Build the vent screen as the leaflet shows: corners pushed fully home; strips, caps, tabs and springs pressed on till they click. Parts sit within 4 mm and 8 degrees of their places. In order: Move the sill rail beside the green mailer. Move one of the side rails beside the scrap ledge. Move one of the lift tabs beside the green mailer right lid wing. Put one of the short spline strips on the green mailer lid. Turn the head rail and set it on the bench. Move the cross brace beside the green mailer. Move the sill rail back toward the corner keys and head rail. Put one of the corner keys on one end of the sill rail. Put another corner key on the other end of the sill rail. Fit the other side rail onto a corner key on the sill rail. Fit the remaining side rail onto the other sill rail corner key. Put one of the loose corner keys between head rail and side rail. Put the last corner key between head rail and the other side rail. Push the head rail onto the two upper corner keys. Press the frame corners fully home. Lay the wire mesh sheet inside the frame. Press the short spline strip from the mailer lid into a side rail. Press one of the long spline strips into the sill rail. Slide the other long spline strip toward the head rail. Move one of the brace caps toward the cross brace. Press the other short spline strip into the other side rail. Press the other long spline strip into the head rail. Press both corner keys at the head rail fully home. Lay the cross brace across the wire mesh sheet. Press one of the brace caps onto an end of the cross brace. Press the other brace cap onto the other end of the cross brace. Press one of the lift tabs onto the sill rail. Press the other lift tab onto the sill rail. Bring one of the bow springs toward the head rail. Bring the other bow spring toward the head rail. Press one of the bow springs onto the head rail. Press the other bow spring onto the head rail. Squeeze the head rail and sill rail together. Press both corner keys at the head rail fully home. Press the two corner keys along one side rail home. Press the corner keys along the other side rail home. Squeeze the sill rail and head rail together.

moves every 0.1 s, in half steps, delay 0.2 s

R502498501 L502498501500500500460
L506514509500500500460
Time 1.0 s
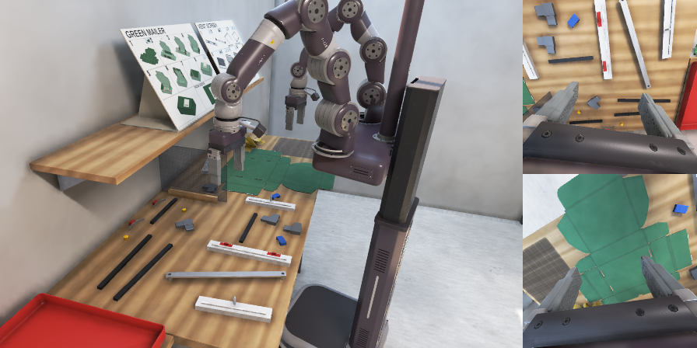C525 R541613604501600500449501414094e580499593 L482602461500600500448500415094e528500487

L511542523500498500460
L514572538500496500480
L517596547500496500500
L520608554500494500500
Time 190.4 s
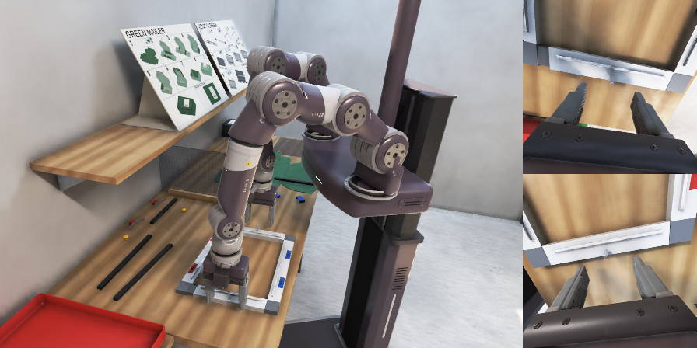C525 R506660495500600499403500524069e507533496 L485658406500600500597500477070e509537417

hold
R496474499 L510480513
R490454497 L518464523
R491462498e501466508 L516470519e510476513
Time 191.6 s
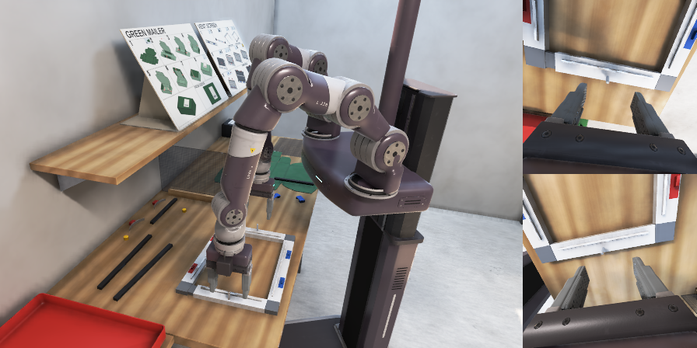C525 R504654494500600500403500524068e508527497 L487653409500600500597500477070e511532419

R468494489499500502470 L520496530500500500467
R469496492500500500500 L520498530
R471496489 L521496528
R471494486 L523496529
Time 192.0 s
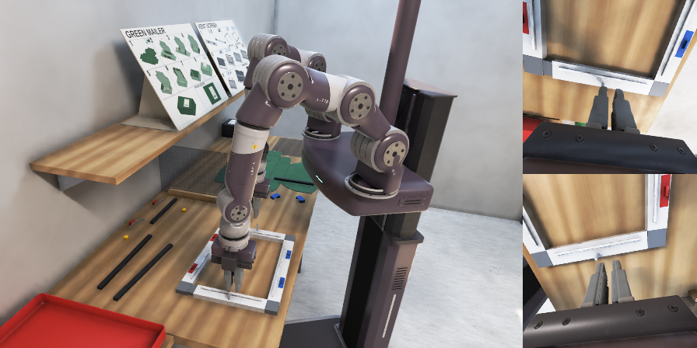C525 R498653492500600500403500524000e506527498 L491653414500600500597500477000e511530422

R449494478 L534496548
R423496470 L551496572
R411496466 L563498589500502500500
R415496470 L567498592
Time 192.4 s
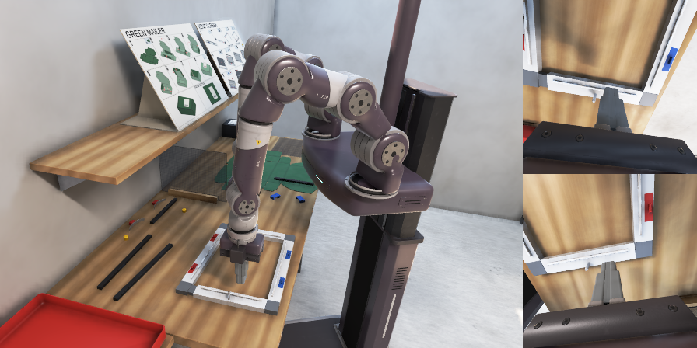C525 R489653488501600500403500524000e502528498 L496653422500600500597500477000e512528428

R432496474 L567496592
R448498479 L565494590
R470498487 L561496585
L559498576
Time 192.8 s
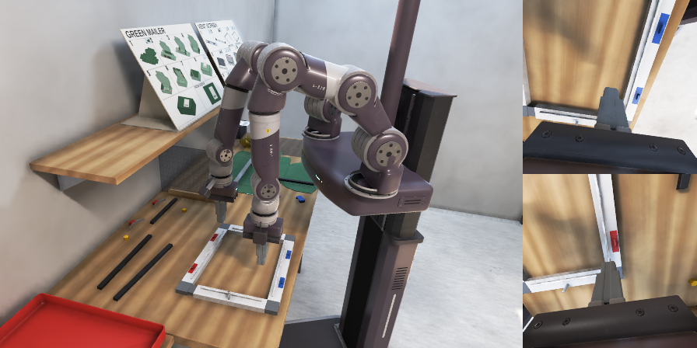C525 R473653481501600500403501524000e498533499 L509653441500600500597500477000e513526444

R500498500e502502501 L546498562e503502567
L536498546
L520500527
L509500512
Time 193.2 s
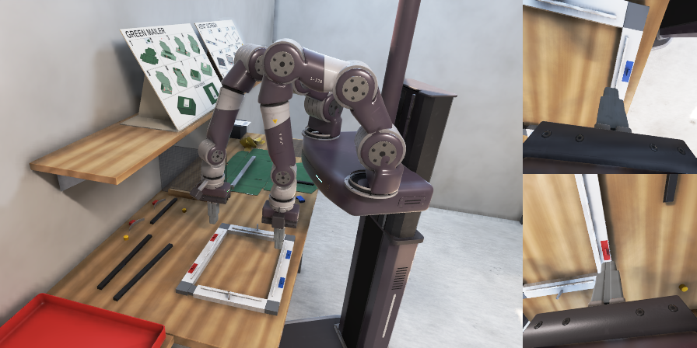C525 R470653480500600500403500524000e498534499 L520652455500600500597500477000e515526458

L503500502
hold
hold
hold
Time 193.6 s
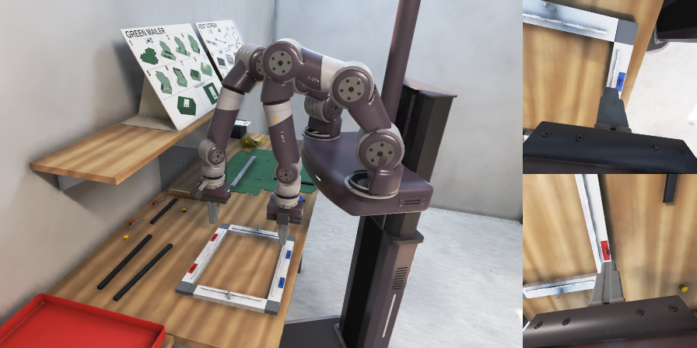C525 R470653480500600500403500524000e498534499 L521652458500600500597500477000e515526459

hold
R504498501
hold
hold
hold
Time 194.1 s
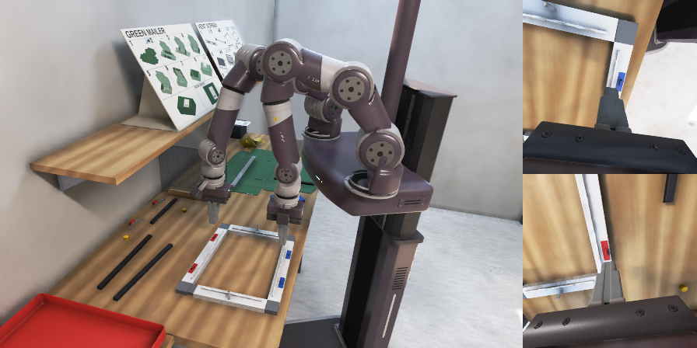C525 R470653480500600500403500524000e498534499 L521653458500600500597500477000e515526459

B500502500
B502510500
B504523499
R502498494 B507537499
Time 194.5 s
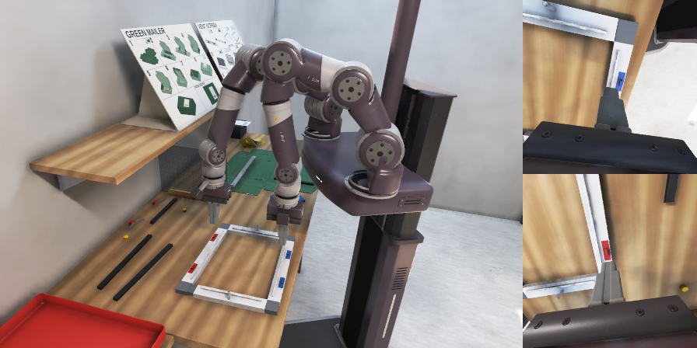C525 R470652480500600500403500524000e498534497 L522652457500600500597500477000e515526458

B509549499
B511557499
L502498497500500500500 B511562498
L502498501 B511561498
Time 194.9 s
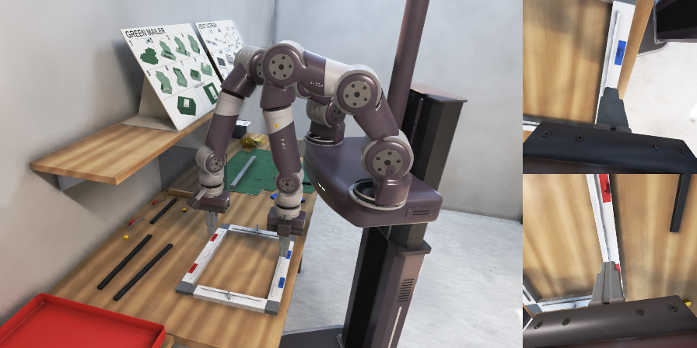C525 R470652457500600500403500524000e498534478 L521653434500600501597500476000e515526439

B510556499
B509547499
B506537499
B504523499
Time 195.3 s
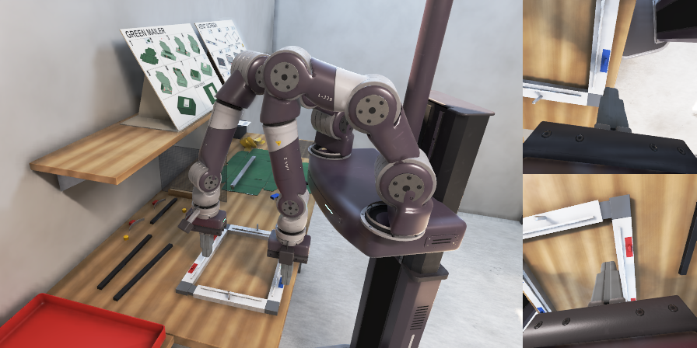C525 R470652436500600500403500525000e498533455 L521653413500600501597500476000e515526416

hold
hold
hold
hold
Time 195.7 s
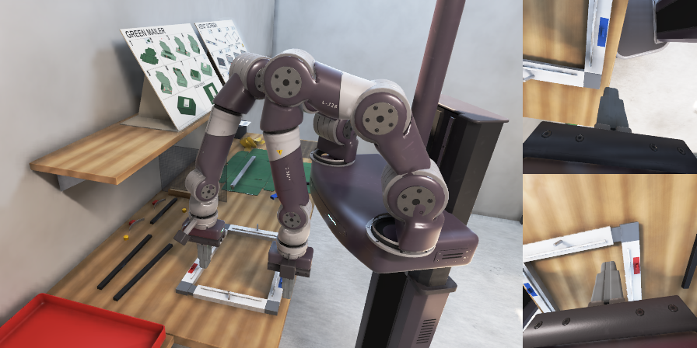C525 R470652431500600500403500525000e498533450 L521652408500600500597500476000e515526411

hold
hold
hold
hold
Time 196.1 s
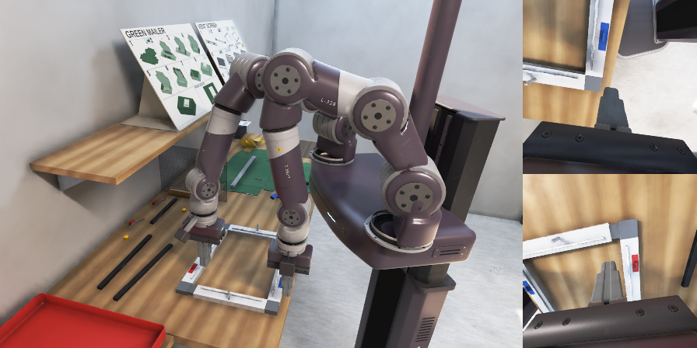C525 R470652431500600500403500525000e498534450 L521652408500600500597500476000e515526410

hold
hold
R479498495 L502516497
R452500487 L504532495
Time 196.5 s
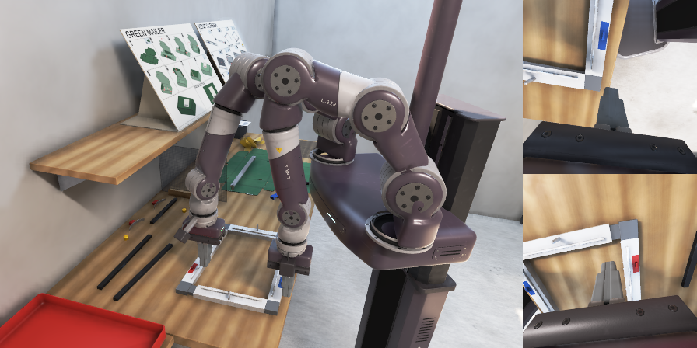C525 R470652431500600500403500525000e498534450 L521653408500600500597500476000e515526410

R424502481 L504534495
R413504480 L502526497
R421514482 L504514498
R441526486499498502500 L503504500
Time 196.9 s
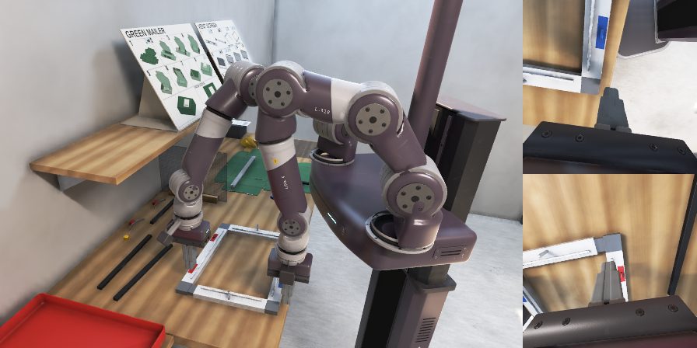C525 R457653428501600500403501525000e493541450 L521659407500600500597500476000e511533410

R469536492
R490536497 L503498500
R500522500
hold
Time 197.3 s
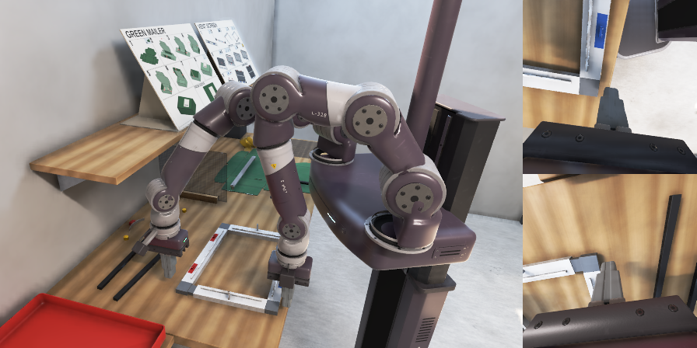C525 R448660426501600500403501524000e489551449 L521660407500600500597500476000e510534410

hold
hold
R506508499 L500508503
R508516499 L499516504
R508522499 L498520503
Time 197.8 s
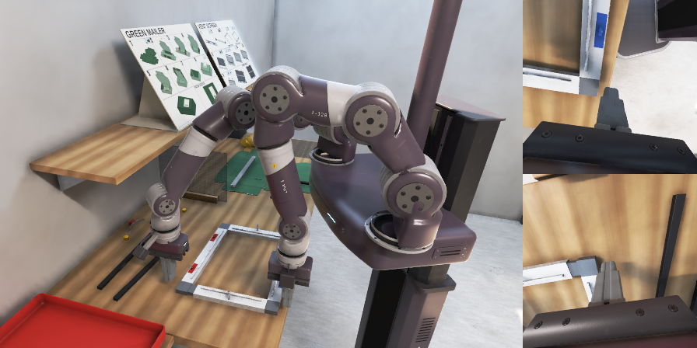C525 R448661426500600500403500524000e489552449 L522660407500600500597500476000e510535410

R508522499500498503500 L498520503
R508520499 L500518503
R507514500500498500500 L500514503
R504506501
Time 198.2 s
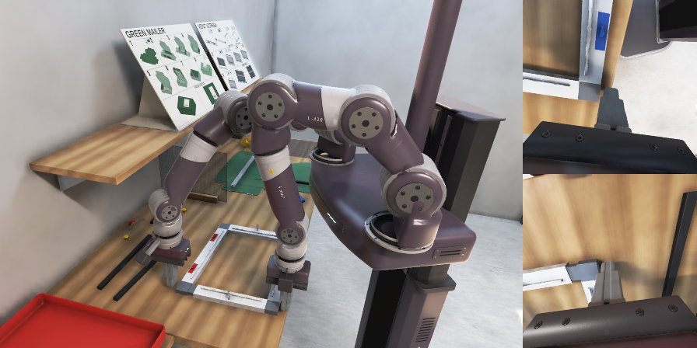C525 R450666425499600500403499523000e489556448 L521665408500600500597500476000e508539411

hold
hold
hold
R503498500 L499500502
R508498499 L496500502
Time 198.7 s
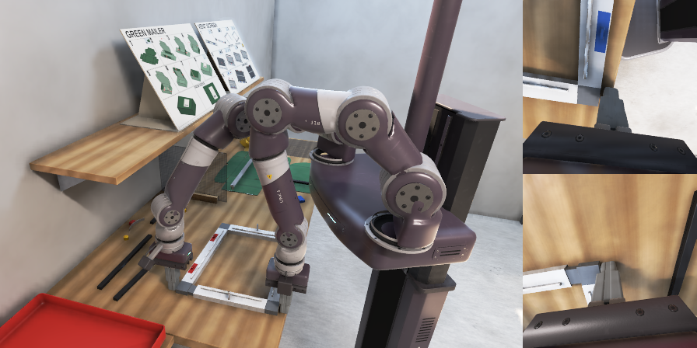C525 R450667425500600500403500523000e489556448 L521666408500600500597500476000e508540411

R511498498 L493498502
R514498498 L493498502
R514498498 L496498502
R516498499 L496500502
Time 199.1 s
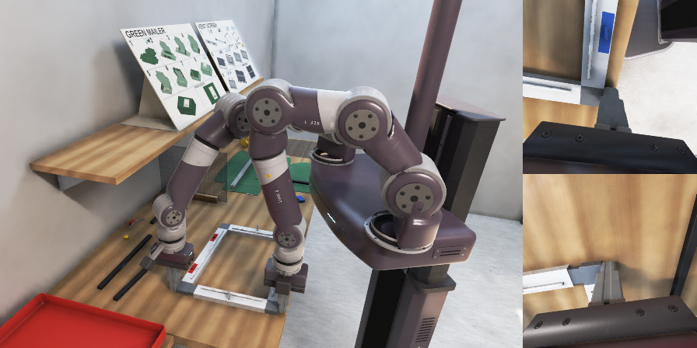C525 R451667425499600500403499523000e490555448 L519666408501600500597500476000e508540411

R518500499
R521500498
R524502498 L490500503
R526502499 L485500504
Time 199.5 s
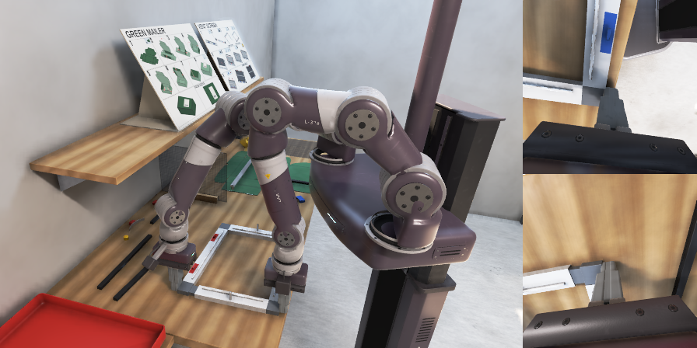C525 R453667424498600500403498523000e490554447 L520666408502600500597498476000e508540411

R527502500501500496500 L478500506
R528502499 L472500507
R528504499 L471500509501500508500
L471500509
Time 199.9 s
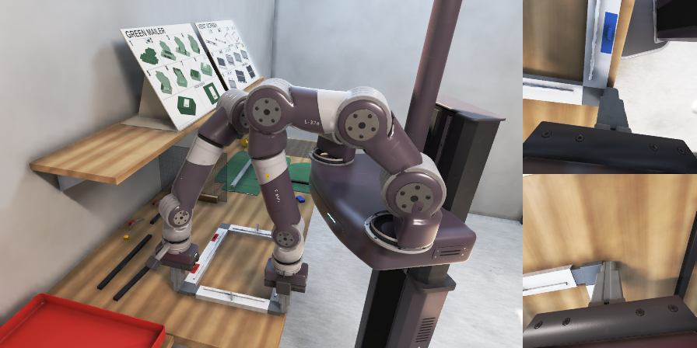C525 R454667424497600500403497523000e491553446 L521666408504600499597496476000e508540411

hold
R519502501
hold
R522502501
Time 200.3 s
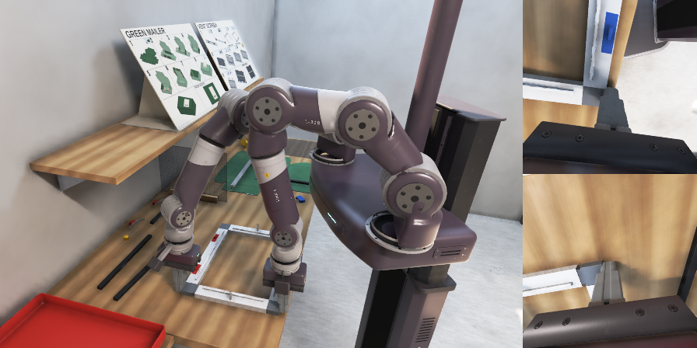C525 R455667424497600500403497523000e491553446 L520666408503600499597496476000e508540411

L475500507
R524502501 L472500507
R524502501 L471500509
R523502499 L471500509
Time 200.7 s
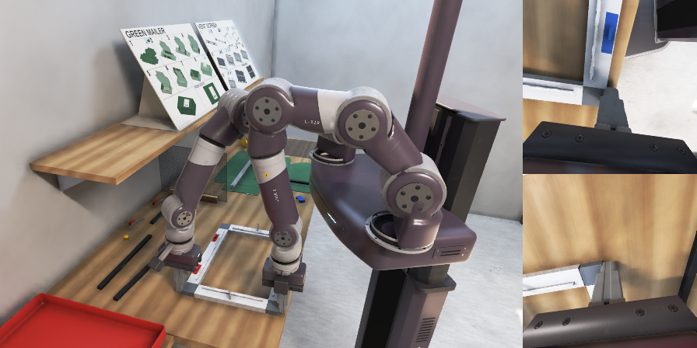C525 R456667424497600500403497523000e492553446 L519666408503600499597497476000e508540411

R524504501
hold
hold
hold
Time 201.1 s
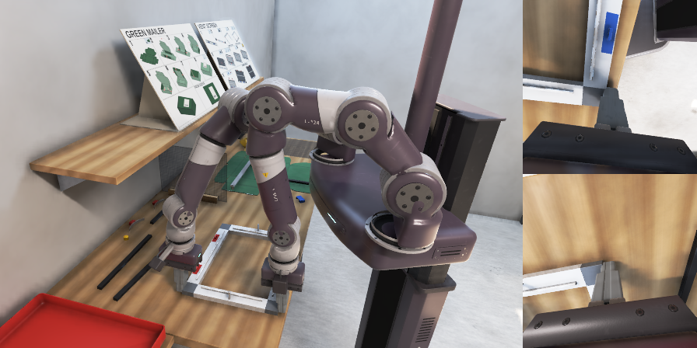C525 R456667423496600500403497523000e492552446 L519665408504600499597495476000e508540412

R527504500 L468500509
R529504501
R532506501 L466500509
hold
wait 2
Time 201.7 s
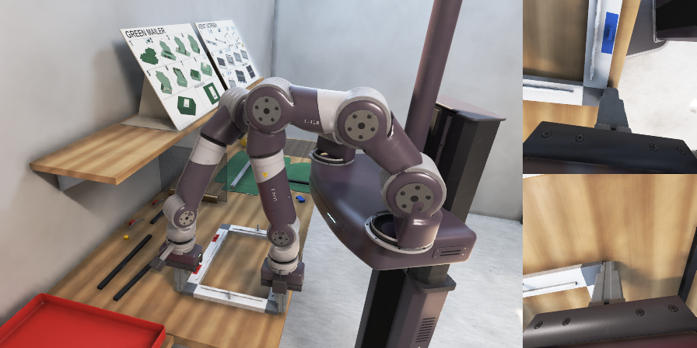C525 R456666423496600500403496523000e492552445 L519665408505600499597495476000e508540412

R524506505 L474500508
R518506506 L481500506
R514506505 L488500503
R511502506 L493498502
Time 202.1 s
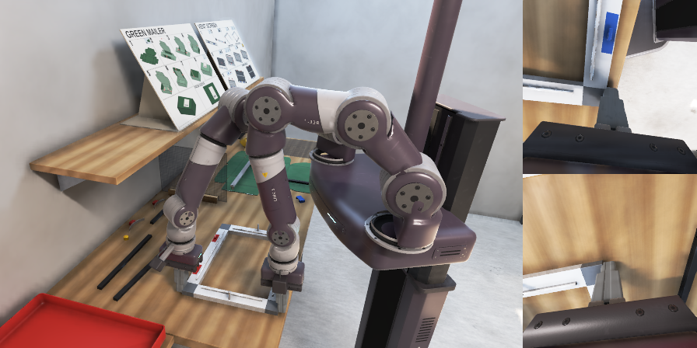C525 R456667423497600500403497523000e492552446 L519666408503600499597496476000e508540412

R505486506 L499484502
R499470504 L503468500
R498462503 L506462499
R499464502 L507466500
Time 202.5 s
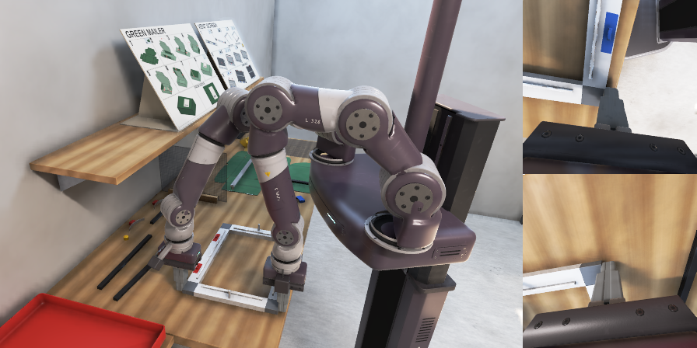C525 R455664424499600500403499523000e492551447 L519663408501600500597499476000e509537411

R499478502 L504478501
hold
hold
hold
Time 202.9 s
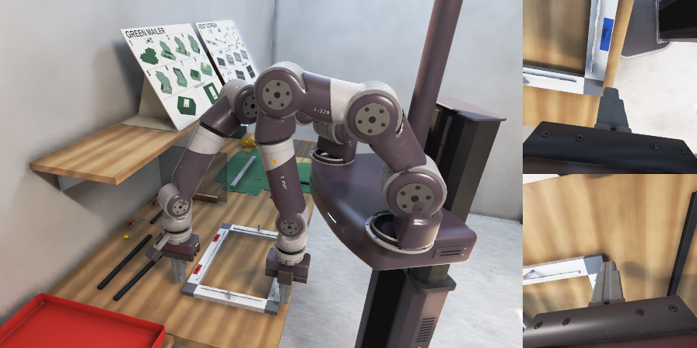C525 R455660424500600500403500523000e492548447 L520658408500600500597500476000e512532411

R504480501 L502486501
R504464501 L502474501
R503460500 L502470501
R502470501 L503476500
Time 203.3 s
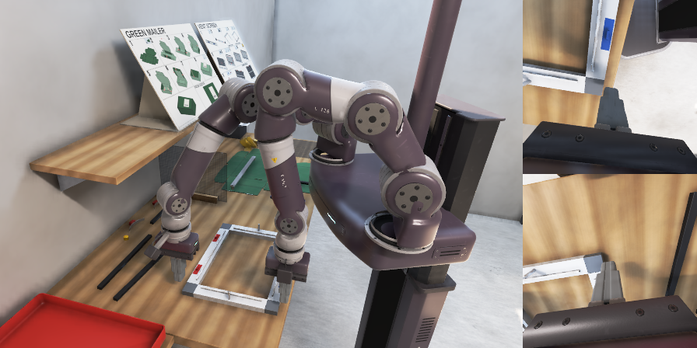C525 R455656424500600500403500523000e493545448 L520656408500600500597500476000e513529410

R502482501 L502486501
hold
hold
hold
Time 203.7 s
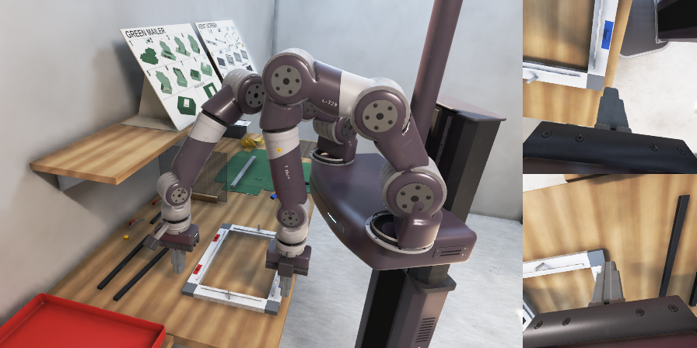C525 R455652424500600500403500523000e494542448 L520652408500600500597500476000e515526410

B500500499
B497501491
B491503477
B483505461
B477507446
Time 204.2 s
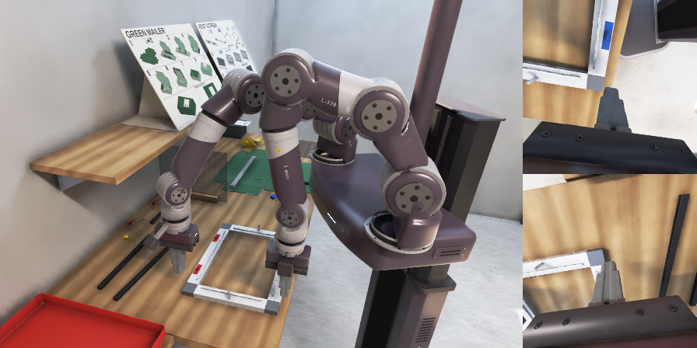C525 R455653426500600500403500525000e495542451 L520653409500600500597500474000e515526411

B474509435
B472510429
B471510428
B471509430
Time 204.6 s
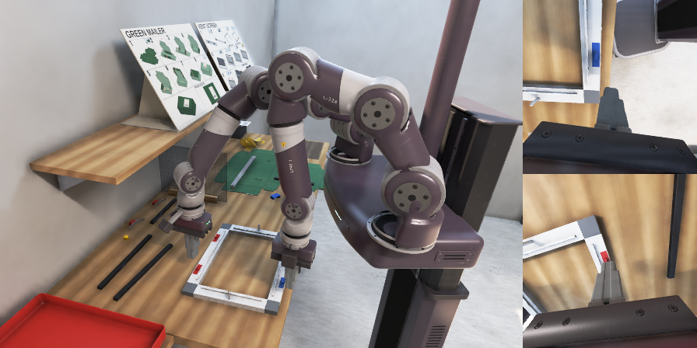C525 R464652445500600500408500540000e509542463 L526652417500600500591500459000e522526421

B475508436
B479507447
B485505462
B491503479
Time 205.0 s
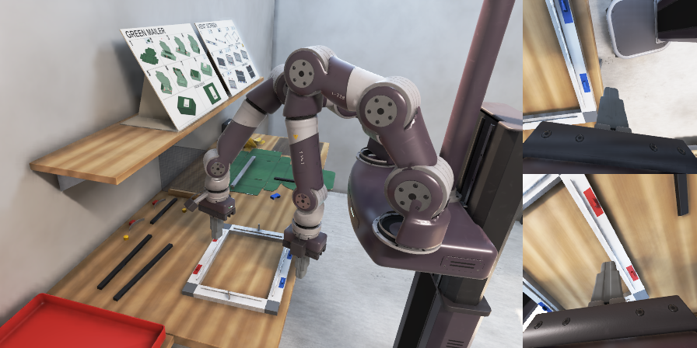C525 R480652466500600500419500558000e524542474 L534652427500600500581500441000e529526430

hold
hold
hold
hold
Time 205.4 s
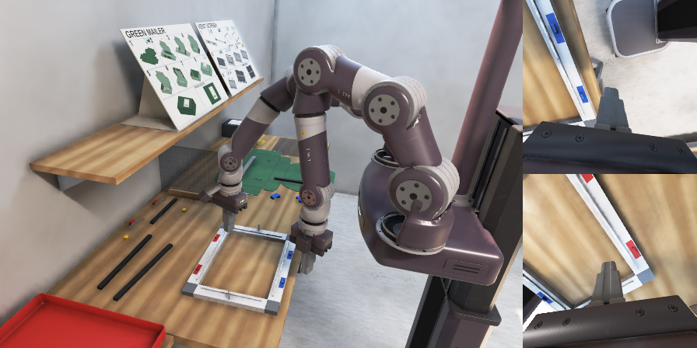C525 R483652470500600500421500561000e528542476 L535653428500600500578500438000e531526432

hold
R534494505500496500536
R565492513500492500500
R595490523500488500500
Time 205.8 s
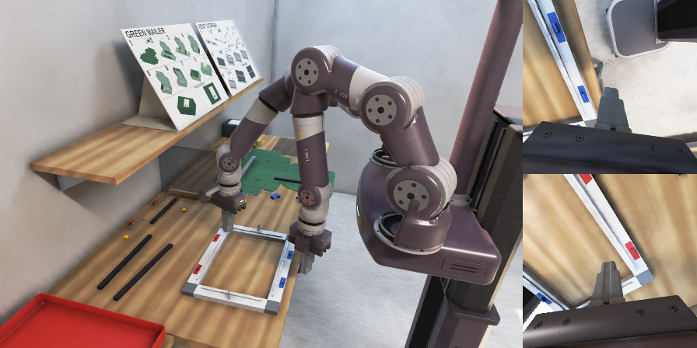C525 R483652470500600500421500561000e528541476 L535653428500600500578500438000e531526432

R614488527500486500500
R624486527500486500500
R626486528501486498500
R626488528501486498500
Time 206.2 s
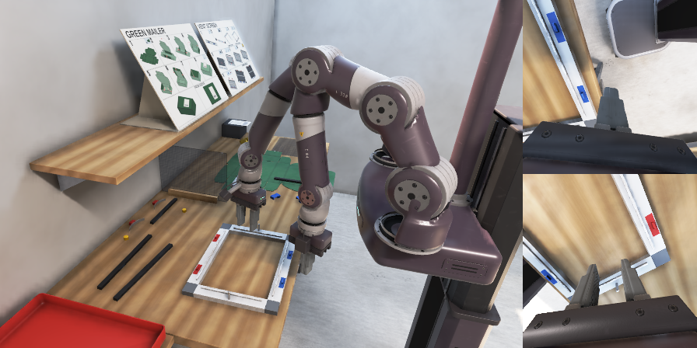C525 R503651474499600500416500554036e535529478 L535653428500600500578500438000e531526432

R626488528501484498500
R626488531501480498500
R618488535501474498500
R588490543501458498500
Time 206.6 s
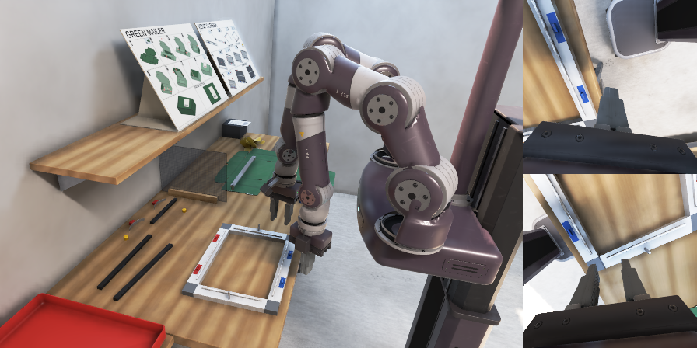C525 R528648480499600500410499544036e543521481 L535653428500600500578500438000e531526432

R552494548501442498500
R525498551501432498500
R513500550502430497500
R509500549501430498500
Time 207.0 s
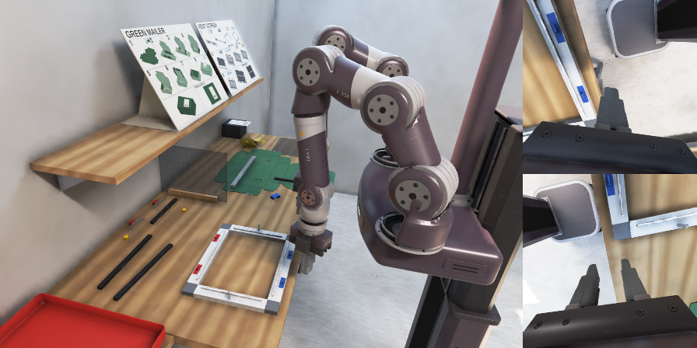C525 R544646489499600499401499513036e547519490 L535653428500600500578500438000e531526432

R509498549501430498500
R513498547503430500500
R511498546503432502500
R498498546507436508500
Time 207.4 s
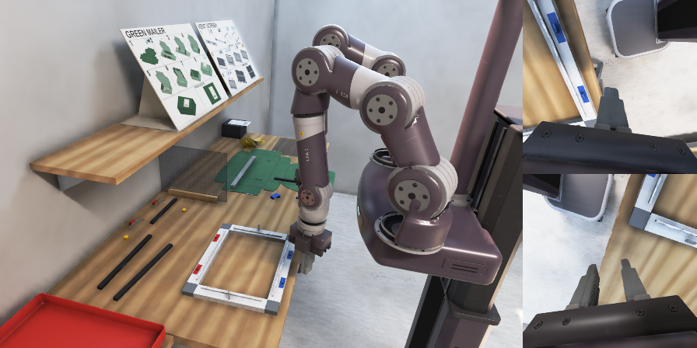C525 R546646499500600499407500463036e549519500 L535653428500600500578500438000e531526432

R484496545512446514500
R466494539519460524500
R455490531522474531500
R447488525522484534500
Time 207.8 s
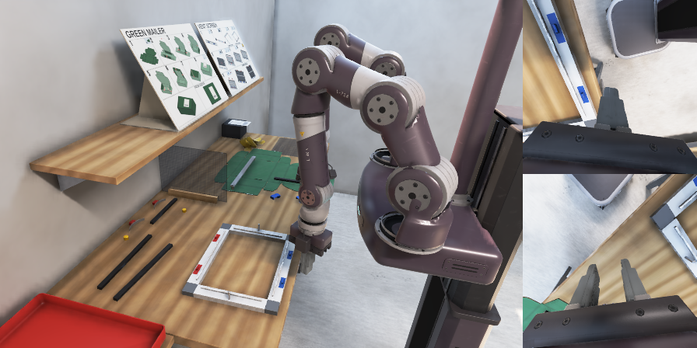C525 R544646508492600504430497428036e551519506 L535653428500600500578500438000e531526432

R442488524521490535500
R442488522521490538500
R442486522521490538500
R443486523520490537500
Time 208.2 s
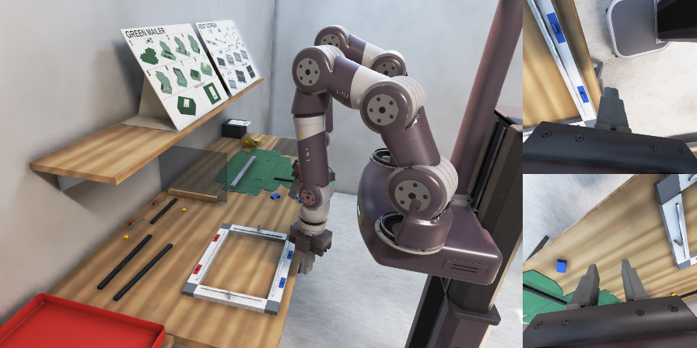C525 R533644514468593516441493420036e550522505 L535653428500600500578500438000e531526432

R445486521520490537500
R446486520520492537500
R444484518520492540500
R444484518520490540500
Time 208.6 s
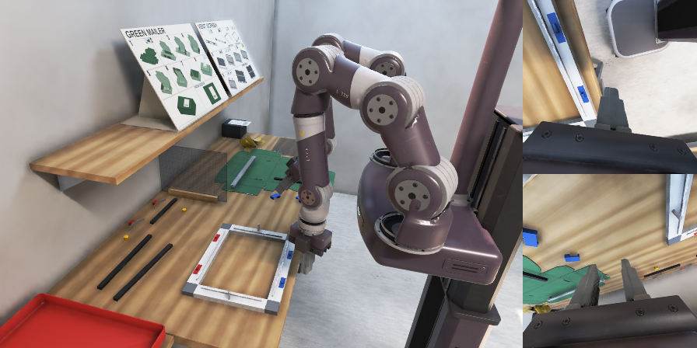C525 R521642519444579525449491414036e548528507 L535653428500600500578500438000e531526432

R446482520520490537500
R446482520520490537500
R447482518520490537500
R448482516520490537500
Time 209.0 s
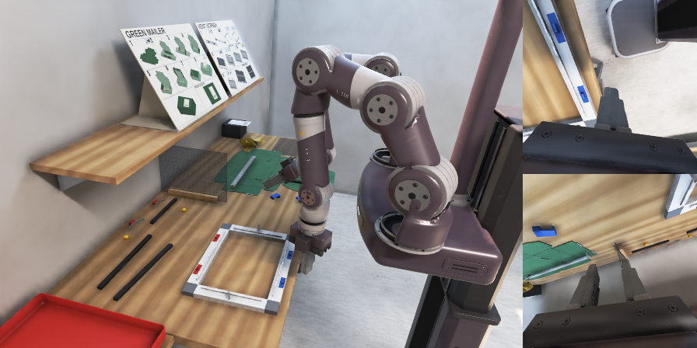C525 R509639523424557530457491410036e545539510 L535653428500600500578500438000e531526432

R450482518520490537500
R450482518519490539500
R451482516519490539500
R455484514517490535500
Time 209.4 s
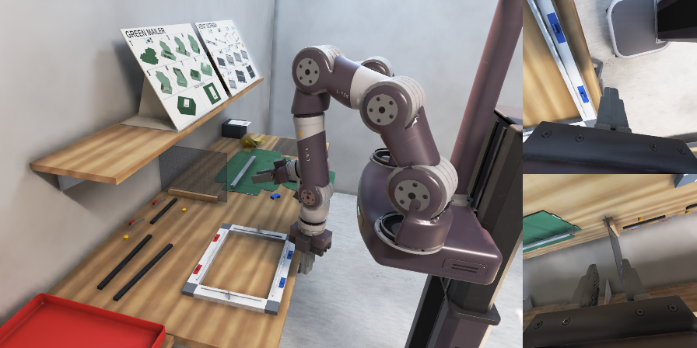C525 R498635527410531531466495406036e542551514 L535653428500600500578500438000e531526432

R462486511516492529500
R471488509512494524500
R479490505510494517500
R490492500506496509500
